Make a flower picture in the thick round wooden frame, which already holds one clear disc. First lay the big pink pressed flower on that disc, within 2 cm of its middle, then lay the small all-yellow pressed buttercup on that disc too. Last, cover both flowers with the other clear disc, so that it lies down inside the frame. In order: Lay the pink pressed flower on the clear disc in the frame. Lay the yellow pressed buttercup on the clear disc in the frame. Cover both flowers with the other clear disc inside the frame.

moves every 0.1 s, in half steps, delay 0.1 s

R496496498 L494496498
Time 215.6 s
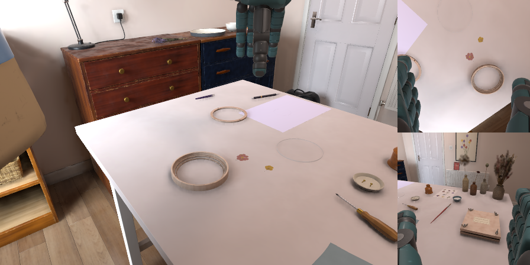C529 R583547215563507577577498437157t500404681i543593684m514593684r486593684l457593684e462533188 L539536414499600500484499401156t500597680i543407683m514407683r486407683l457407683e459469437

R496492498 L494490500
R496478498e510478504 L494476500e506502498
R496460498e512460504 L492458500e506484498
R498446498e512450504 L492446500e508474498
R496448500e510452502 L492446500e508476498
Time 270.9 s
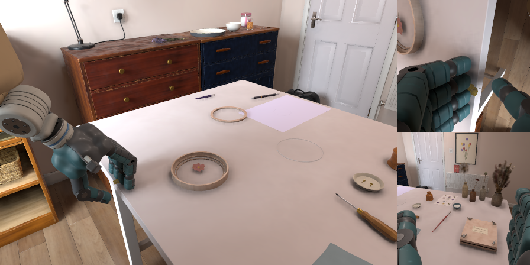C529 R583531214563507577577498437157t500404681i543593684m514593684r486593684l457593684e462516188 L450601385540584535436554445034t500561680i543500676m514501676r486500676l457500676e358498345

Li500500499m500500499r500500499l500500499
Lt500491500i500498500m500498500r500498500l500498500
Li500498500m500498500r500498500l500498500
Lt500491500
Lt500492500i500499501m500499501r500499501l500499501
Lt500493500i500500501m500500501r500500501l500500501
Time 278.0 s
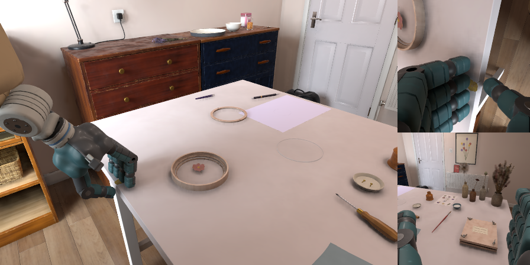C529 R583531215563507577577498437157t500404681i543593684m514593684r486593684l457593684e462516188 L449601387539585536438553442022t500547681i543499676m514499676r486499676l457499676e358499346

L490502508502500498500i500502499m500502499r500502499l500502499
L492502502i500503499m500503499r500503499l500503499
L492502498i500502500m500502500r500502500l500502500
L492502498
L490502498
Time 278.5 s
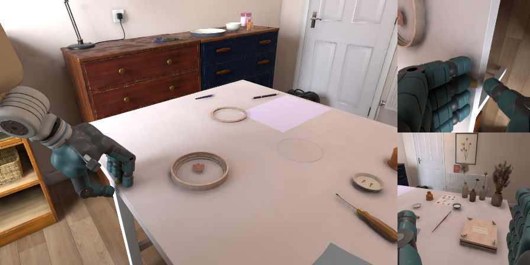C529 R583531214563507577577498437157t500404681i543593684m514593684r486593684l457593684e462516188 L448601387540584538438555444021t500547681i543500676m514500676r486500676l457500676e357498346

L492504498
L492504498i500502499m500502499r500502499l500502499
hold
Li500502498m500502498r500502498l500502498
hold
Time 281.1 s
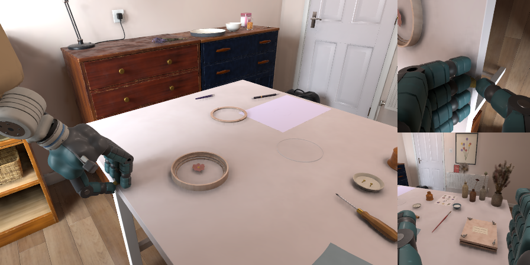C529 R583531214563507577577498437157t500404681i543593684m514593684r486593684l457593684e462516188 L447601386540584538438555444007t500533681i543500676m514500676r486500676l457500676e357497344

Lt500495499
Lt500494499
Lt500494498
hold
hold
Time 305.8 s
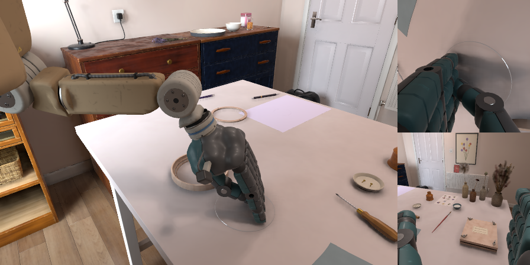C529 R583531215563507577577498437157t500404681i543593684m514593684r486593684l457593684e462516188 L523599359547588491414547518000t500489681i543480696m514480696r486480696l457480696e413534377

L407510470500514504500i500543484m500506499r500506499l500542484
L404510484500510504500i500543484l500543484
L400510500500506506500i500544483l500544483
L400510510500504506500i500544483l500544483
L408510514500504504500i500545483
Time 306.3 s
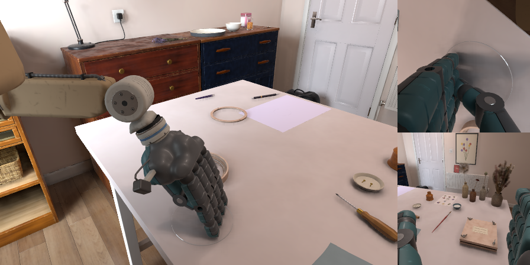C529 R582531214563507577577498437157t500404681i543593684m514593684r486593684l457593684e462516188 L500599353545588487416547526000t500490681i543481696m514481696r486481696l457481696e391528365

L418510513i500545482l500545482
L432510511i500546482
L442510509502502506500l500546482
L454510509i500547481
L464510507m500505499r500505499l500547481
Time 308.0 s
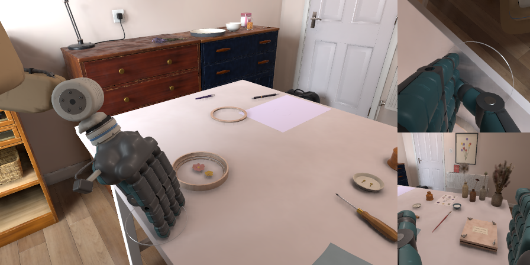C529 R583531215563507577577498437157t500404681i543593684m514593684r486593684l457593684e462516188 L479598354545588486416547527000t500491681i543482696m514482696r486482696l457482696e371514357

L488508496
L490508498
L490508500
hold
hold
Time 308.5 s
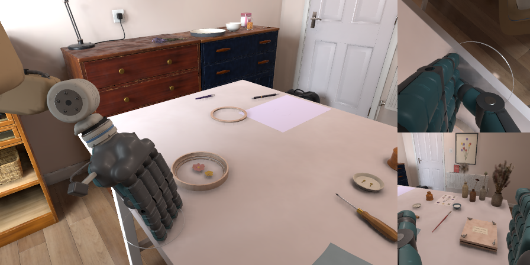C529 R583531214563507577577498437157t500404681i543593684m514593684r486593684l457593684e462516188 L478598352545588486416547527000t500491682i543482696m514482696r486482696l457482696e370514354

L490508500
L488508500
L488508498
L488508498
hold
hold
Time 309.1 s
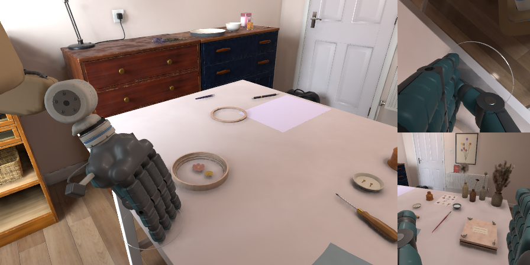C529 R583531214563507577577498437157t500404681i543593684m514593684r486593684l457593684e462516188 L477598351545588486416547527000t500491682i543482696m514482696r486482696l457482696e370513352

L492502502
L492494502
L490486504500500504500
L486478506502500506500l500530491
L472476507502500508500i500518496l500510498
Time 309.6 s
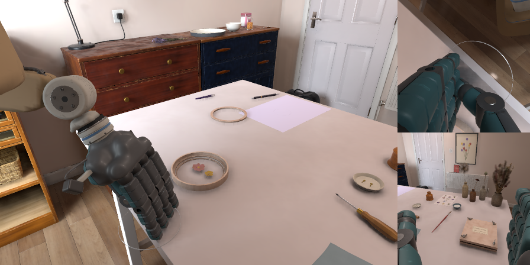C529 R583531215563507577577498437157t500404681i543593684m514593684r486593684l457593684e462516188 L475597352543589486415545527000t500491682i543483696m514483696r486483696l457483696e369513352

L462478507502500510500i500507499l500505499
L458482507504500512500i500505499m500506499l500505499
L462484507504500510500i500507499m500507499r500507499l500506499
L472488507502500508500i500508499m500508499r500508499
L480490506500500506500t500472479m500507499r500507499
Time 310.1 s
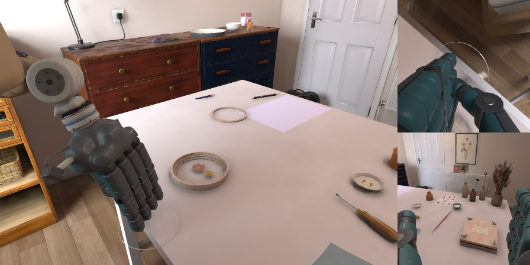C529 R582531214563507577577498437157t500404681i543593684m514593684r486593684l457593684e462516188 L466592353535593489411536529000t500488680i543477697m514477697r486477697l457477697e365508349

Lm500510498r500510498
L496498502i500509499
hold
hold
Lt500474481m500509499r500509499
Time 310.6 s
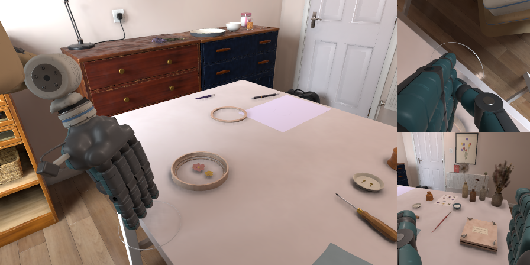C529 R583531215563507577577498437157t500404681i543593684m514593684r486593684l457593684e462516188 L464591353533594489411534529000t500488680i543477697m514477697r486477697l457477697e364507349

Lt500492493i500497500m500497500r500497500l500496500
Lt500520505i500473500m500473500r500473500l500469499
Lt500564510i500451495m500441493r500441493l500444493
Lt500602502i500436486m500446491r500446491l500441487
Lt500593495i500460488m500461490r500461490l500464489
Lt500558492i500483493m500477492r500477492l500479491
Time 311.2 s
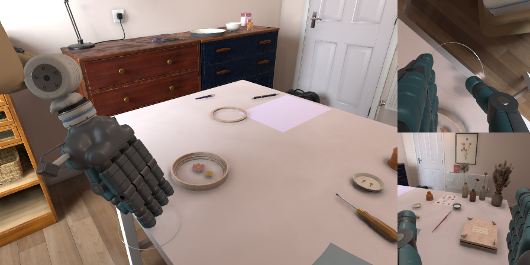C529 R583531215563507577577498437157t500404681i543593684m514593684r486593684l457593684e462516188 L464591353533594489411535529078t500532691i543428693m514428693r486428693l457428693e364507349

Lt500534490i500497497m500488495r500488495l500490494
Lt500519493i500496497m500494498r500494498l500496497
L498500502t500508495i500501497m500499498r500499498l500501497
L496510502498502494500t500496498i500508498m500506499r500506499l500508498
L494520502496502486500t500490499i500511498m500510499r500510499l500511498
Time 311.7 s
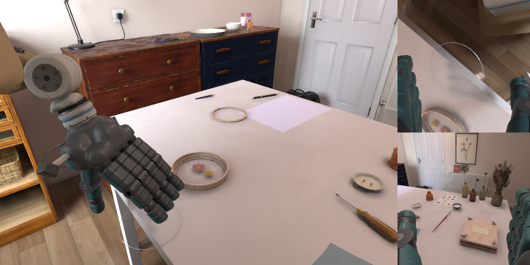C529 R583531214563507577577498437157t500404681i543593684m514593684r486593684l457593684e462516188 L464591353533594489411534529156t500594681i543408685m514408685r486408685l457408685e364507349

L490528504492502478500t500490499m500508499r500508499
L490532504489504472500t500490499i500509499m500508499r500508499l500509499
L492534504492502474500t500489499i500510499m500509499r500509499l500510499
L494530504492500476500t500488500i500511499m500511499r500511499l500511499
L496524504494500482500t500488500i500511500m500511500r500511500l500511500
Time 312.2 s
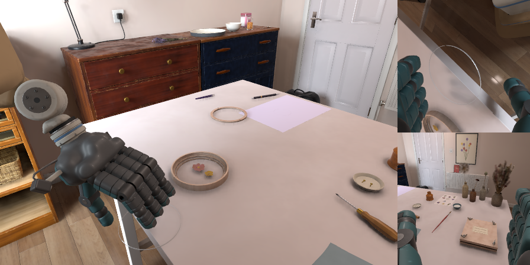C529 R582531215563507577577498437157t500404681i543593684m514593684r486593684l457593684e462516188 L463599353550585483420553528132t500580680i543423684m514423684r486423684l457423684e360502353

L496516506496500488500t500487500i500512500m500512500r500512500l500512500
L498508504t500488500i500512500m500512500r500512500l500512500
L498502502500500498500t500488500i500512500m500512500r500512500l500512500
Lt500488500i500512500m500512500r500512500l500512500
Lt500488500i500512500m500512500r500512500l500512500
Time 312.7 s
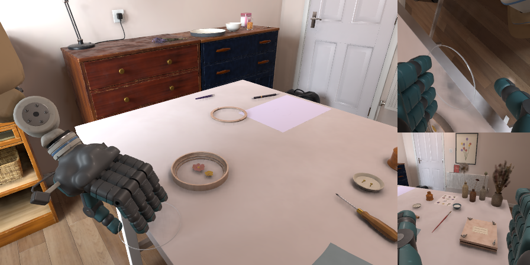C529 R583531215563507577577498437157t500404681i543593684m514593684r486593684l457593684e462516188 L463603354558579480426562526097t500564680i543441684m514441684r486441684l457441684e360502355

Lt500488500i500512500m500512500r500512500l500512500
Lt500488500i500512500m500512500r500512500l500512500
Lt500488500i500512500m500512500r500512500l500512500
Lt500488500i500512500m500512500r500512500l500512500
Lt500488500i500512500m500512500r500512500l500512500
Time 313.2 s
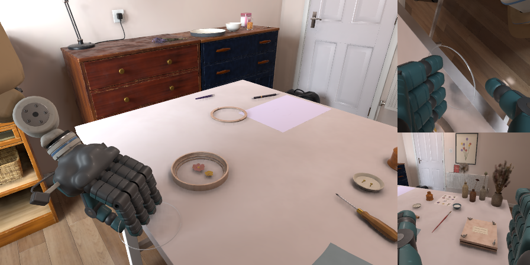C529 R583531215563507577577498437157t500404681i543593684m514593684r486593684l457593684e462516188 L463603354558579480425561526064t500549680i543459684m514459684r486459684l457459684e360502355

Lt500488500i500511500m500511500r500511500l500511500
Lt500488500i500505500m500505500r500505500l500505500
Lt500499500i500501500m500501500r500501500l500501500
Lt500492498i500505499m500505499r500505499l500505499
Lt500497500i500502500m500502500r500502500l500502500
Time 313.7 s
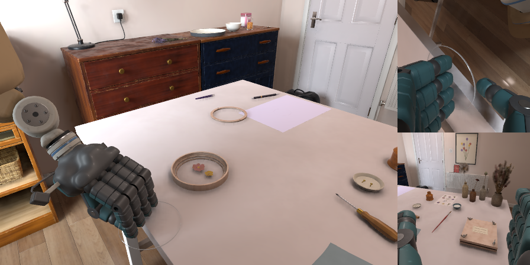C529 R583531215563507577577498437157t500404681i543593684m514593684r486593684l457593684e462516188 L463603354558579480425561526034t500533680i543473683m514473683r486473683l457473683e360502355

Lt500495500i500502500m500502500r500502500l500502500
Lt500498500i500501500m500501500r500501500l500501500
Lt500495498i500503499m500503499r500503499l500503499
Lt500496500i500505500m500505500r500505500l500505500
hold
Lt500497501i500504500m500504500r500504500l500504500
Lt500502501i500499500m500499500r500499500l500505500
Lt500500501i500501500m500501500r500501500l500501500
Lt500497499
hold
Lt500495498i500502499m500502499r500502499l500502499
Lt500496499i500503499m500503499r500503499l500503499
hold
Lt500496499
Lt500495498i500503499m500503499r500503499l500503499
hold
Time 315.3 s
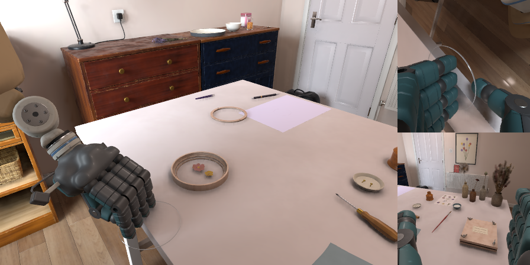C529 R583531215563507577577498437157t500404681i543593684m514593684r486593684l457593684e462516188 L463603354558579480426562526022t500526679i543479683m514479683r486479683l457479683e360501355

hold
Lt500495499
Li500503499m500503499r500503499l500503499
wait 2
L498498502
L498494502
L498492502
L500492500
L500492500
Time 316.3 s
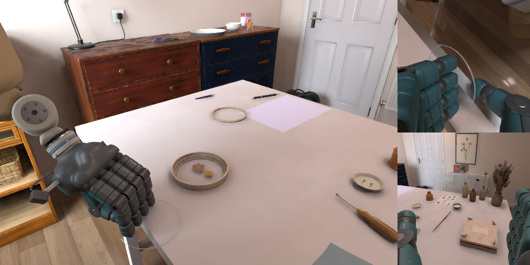C529 R583531215563507577577498437157t500404681i543593684m514593684r486593684l457593684e462516188 L463601354558579480426562526020t500525679i543480683m514480683r486480683l457480683e359501355

L500490500
L502488500i500503500m500503500r500503500l500503500
L502488502
L502488502
L502486500t500497500
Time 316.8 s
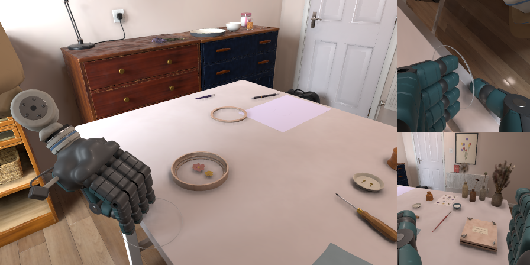C529 R583531214563507577577498437157t500404681i543593684m514593684r486593684l457593684e462516188 L464599353558579480426561526016t500524679i543482683m514482683r486482683l457482683e359500354

L504480500i500502500m500502500r500502500l500502500
L506474498t500497500
L510470498t500496499i500502500m500502500r500502500l500502500
L516464496t500496499
L520460494i500502500m500502500r500502500l500502500
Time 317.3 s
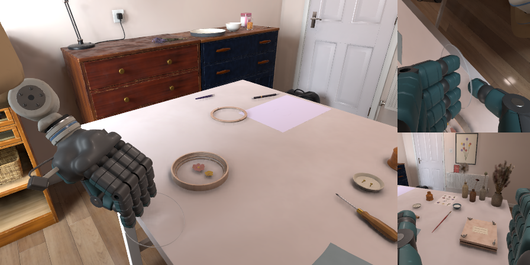C529 R583531214563507577577498437157t500404681i543593684m514593684r486593684l457593684e462516188 L466593353558579480425561526010t500520679i543484683m514484683r486484683l457484683e358499353

L522456494t500497500
L526458492t500497500i500502500m500502500r500502500l500502500
L530460489
L534460489t500497500i500502500m500502500r500502500l500502500
L532462493
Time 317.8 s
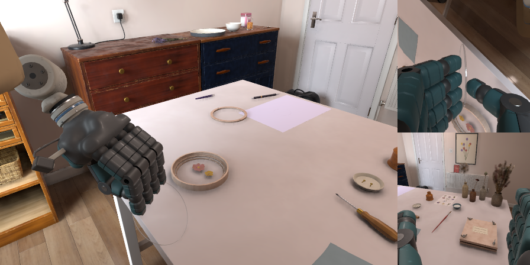C529 R583531214563507577577498437157t500404681i543593684m514593684r486593684l457593684e462516188 L474582350558579480425561526005t500517679i543486683m514486683r486486683l457486683e359501351

L518478498i500502500m500502500r500502500l500502500
Lt500498500i500502500m500502500r500502500l500502500
hold
L498498502t500497499i500502500m500502500r500502500l500502500
L502492502
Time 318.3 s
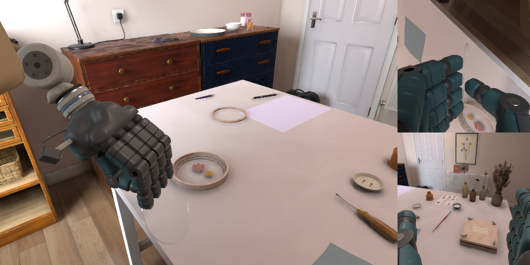C529 R583531215563507577577498437157t500404681i543593684m514593684r486593684l457593684e462516188 L477578349558579480425561526001t500515679i543489683m514489683r486489683l457489683e361503351

L506482502
L510474508500498500500t500497499i500502499m500502499r500502499l500502499
L516468514500496500500
L522466526498492496500
L525466540498486494500
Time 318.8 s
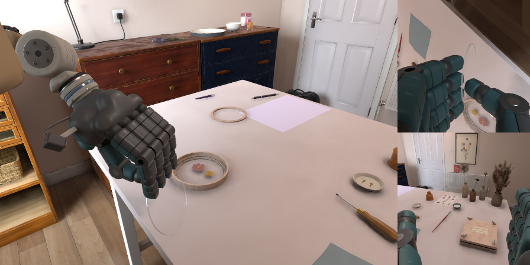C529 R583531214563507577577498437157t500404681i543593684m514593684r486593684l457593684e462516188 L481573351559579481425561524000t500515679i543489683m514489683r486489683l457489683e361504356

L527468550498480494500i500501500r500501500
L527472556498478492500m500501500
L521482562500476492500l500501500
L515492566500476492500
L509498570500476492500
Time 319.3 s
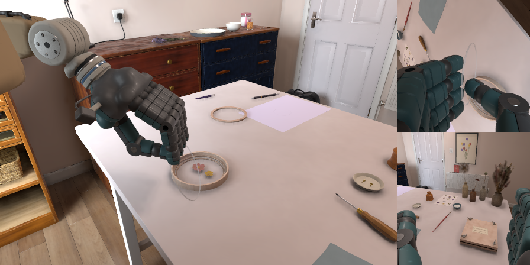C529 R583531215563507577577498437157t500404681i543593684m514593684r486593684l457593684e462516188 L488566365565575492425566509000t500515679i543489683m514489683r486489683l457489683e364500380

L505502572502474492500i500502499m500502499r500502499l500502499
L505504568502474492500
L505504564502476494500
L503502556502480494500
L503502548502482494500
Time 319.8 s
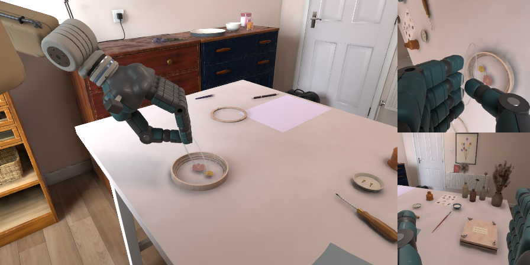C529 R583531215563507577577498437157t500404681i543593684m514593684r486593684l457593684e462516188 L490567383570571506429570493000t500515679i543490683m514490683r486490683l457490683e369492397

L501502538502486496500
L501500528504490498500
L498500516
hold
L496498500500498498500
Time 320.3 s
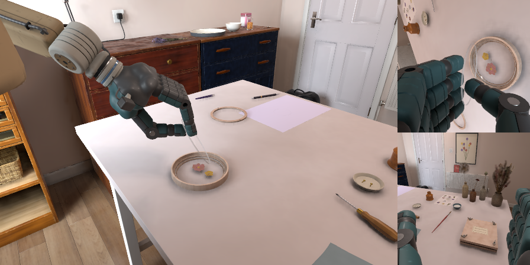C529 R583531215563507577577498437157t500404681i543593684m514593684r486593684l457593684e462516188 L491568391571570513431572488000t500515679i543490683m514490683r486490683l457490683e371490402

hold
hold
L504500502
L510504504
L518508506
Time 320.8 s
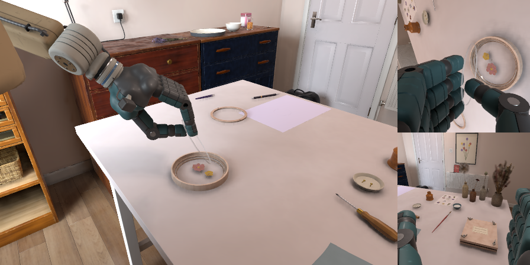C529 R583531215563507577577498437157t500404681i543593684m514593684r486593684l457593684e462516188 L492568391571569513432572487000t500515679i543490683m514490683r486490683l457490683e371491401

L524512508
L522516508
L518516506
L508516504
L502516502
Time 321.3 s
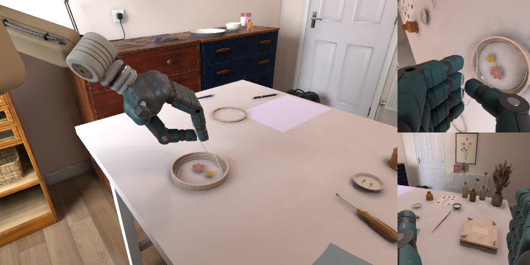C529 R583531215563507577577498437157t500404681i543593684m514593684r486593684l457593684e462516188 L498573393571569513432572487000t500515679i543490683m514490683r486490683l457490683e376497401

L498514500
L498508498500500500500
hold
hold
hold
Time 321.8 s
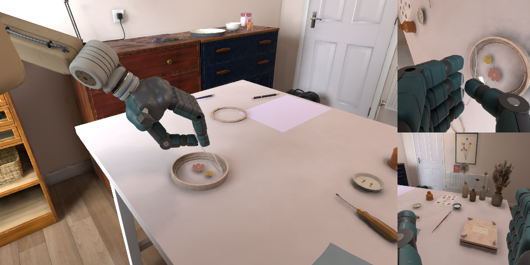C529 R583531215563507577577498437157t500404681i543593684m514593684r486593684l457593684e462516188 L498576393571569513432572487000t500515679i543490683m514490683r486490683l457490683e376500399

L498498500500500502500t500498500i500501500m500501500r500501500l500501500
L496500500t500500501i500501500m500501500r500501500l500501500
L494502500500500502500t500501500i500499500m500499500r500499500l500499500
L490506500498500504500t500502500i500498500m500498500r500498500l500498500
L490508498498500506500t500503500i500497500m500497500r500497500l500497500
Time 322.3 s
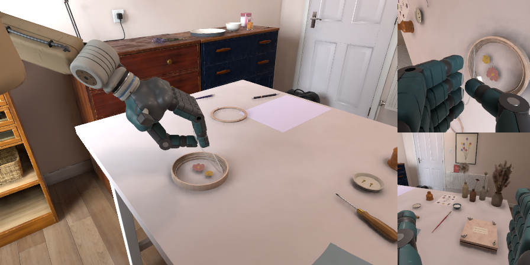C529 R583531215563507577577498437157t500404681i543593684m514593684r486593684l457593684e462516188 L498577393570571513431571487001t500516679i543489683m514489683r486489683l457489683e376500399

L492510498500500506500t500503500i500497500m500497500r500497500l500497500
L494510500500500506500t500510500i500489500m500489500r500489500l500489500
L492510500498500506500t500515501i500484500m500484500r500484500l500484500
L492510498498500506500t500520501i500482500m500482500r500482500l500482500
L492510498498500506500t500521501i500482500m500482500r500482500l500482500
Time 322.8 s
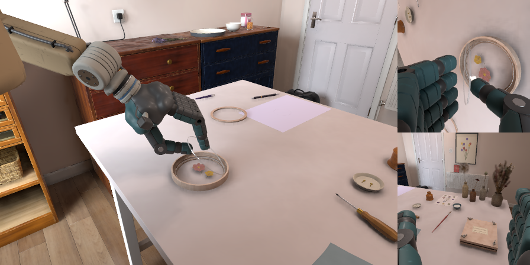C529 R583531215563507577577498437157t500404681i543593684m514593684r486593684l457593684e462516188 L496580392565575512427567486025t500526680i543475683m514475683r486475683l457475683e377501399

L494512500498500508500i500487500m500487500r500487500l500487500
L496512500498500510500
L498514500498500510500t500506500
L498514500498500510500
L498512500498500508500
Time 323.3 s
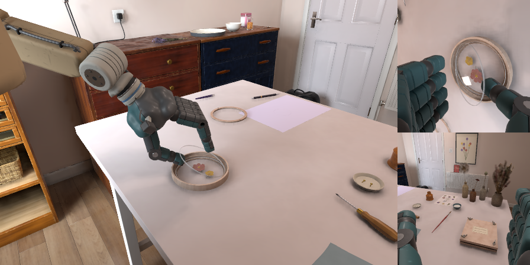C529 R583531215563507577577498437157t500404681i543593684m514593684r486593684l457593684e462516188 L495585392559580511421560485058t500544680i543460683m514460683r486460683l457460683e380503400

L498508500
L496502500500500502500
hold
hold
L498498500
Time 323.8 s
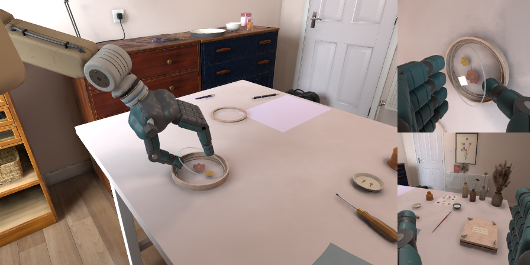C529 R583531215563507577577498437157t500404681i543593684m514593684r486593684l457593684e462516188 L495587392556582511420557485059t500545680i543460683m514460683r486460683l457460683e381504400

L498498500500500502500
L500500500498500508500
L502502500496500514500
L504506502496500520500
L504508502496500526500
L504508502495502530500
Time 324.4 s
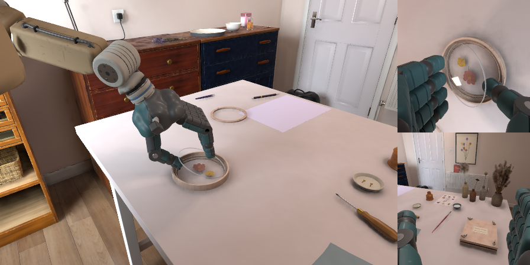C529 R583531215563507577577498437157t500404681i543593684m514593684r486593684l457593684e462516188 L495588392548587509414549483060t500545680i543460683m514460683r486460683l457460683e387505405

L502508500495502530500
L502510502495500530500
L500508500495500528500
L494504498496500520500
L486502496498500512500
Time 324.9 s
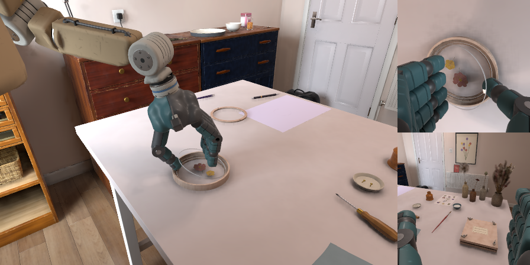C529 R583531215563507577577498437157t500404681i543593684m514593684r486593684l457593684e462516188 L496591392523597504404523482060t500545680i543460683m514460683r486460683l457460683e404508413

L478500496500500506500
L476498496500500502500
L478496496
L480494496
L482494496
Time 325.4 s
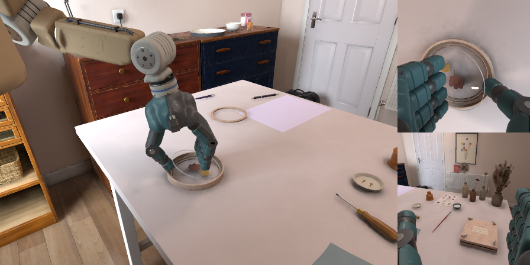C529 R582531215563507577577498437157t500404681i543593684m514593684r486593684l457593684e462516188 L491592392517598503403517482060t500545680i543460683m514460683r486460683l457460683e403507413

L482492496
L482482494
L480468496
L472452497502500494500t500498500
L466440495502500486500
